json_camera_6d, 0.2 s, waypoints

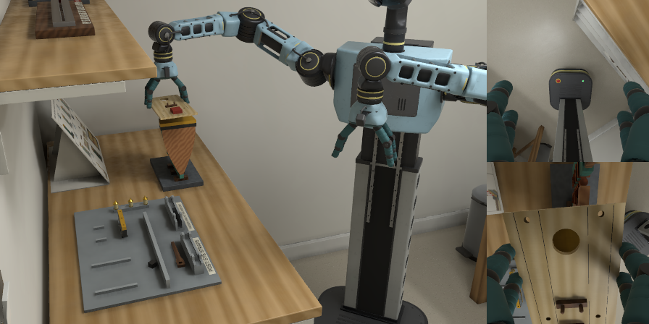R -252 -201 1749, 1 91 42, 94 -15 29, 106, tips 18 -62 131, 19 61 132, -19 64 131, -19 -60 132. L 290 -19 1277, 1 91 41, -91 -17 39, 112, tips 19 66 131, 19 -66 131, -19 -66 131, -19 66 131. Base. Camera 822, -1 -91 -41
{"right": {"position": [-0.252, -0.201, 1.749], "rotation": [-0.328, -0.396, 0.858, 0.945, -0.146, 0.294], "gripper": 0.106, "thumb": [0.018, -0.062, 0.131], "index": [0.019, 0.061, 0.132], "middle": [-0.019, 0.064, 0.131], "ring": [-0.019, -0.060, 0.132]}, "left": {"position": [0.290, -0.019, 1.277], "rotation": [-0.425, 0.379, -0.822, -0.905, -0.168, 0.390], "gripper": 0.112, "thumb": [0.019, 0.066, 0.131], "index": [0.019, -0.066, 0.131], "middle": [-0.019, -0.066, 0.131], "ring": [-0.019, 0.066, 0.131]}, "base": [0.000, 0.000, 0.000]}

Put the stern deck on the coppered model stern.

{"right": {"position": [-0.254, -0.209, 1.757], "rotation": [-0.324, -0.390, 0.862, 0.946, -0.142, 0.291], "gripper": 0.091, "thumb": [0.018, -0.039, 0.135], "index": [0.019, 0.026, 0.135], "middle": [-0.019, 0.026, 0.135], "ring": [-0.019, -0.027, 0.135]}, "left": {"position": [0.290, -0.019, 1.277], "rotation": [-0.425, 0.379, -0.822, -0.905, -0.168, 0.390], "gripper": 0.112, "thumb": [0.019, 0.066, 0.131], "index": [0.019, -0.066, 0.131], "middle": [-0.019, -0.066, 0.131], "ring": [-0.019, 0.066, 0.131]}, "base": [0.000, 0.000, 0.000]}
